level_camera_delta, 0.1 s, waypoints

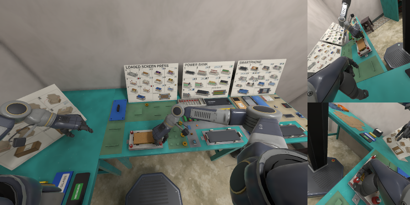R 41 613 215, 6 98 -16, -92 -1 -39, 9, tips 15 29 124, 16 62 125, 7 45 62, -10 43 56, -22 42 50. L -366 498 223, 1 100 1, -97 1 -25, 51, tips 15 -2 124, 15 -92 126, 6 -44 74, -10 -40 66, -21 -39 59. Base. Camera 667, 0 76 65, 100 0 0

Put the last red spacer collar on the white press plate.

R500499500500502500506t500497500i499505500m500499504r500498504l500499503 L500500500500498500499t500501500i500500500m500500500r500500500l499500499 B500500500
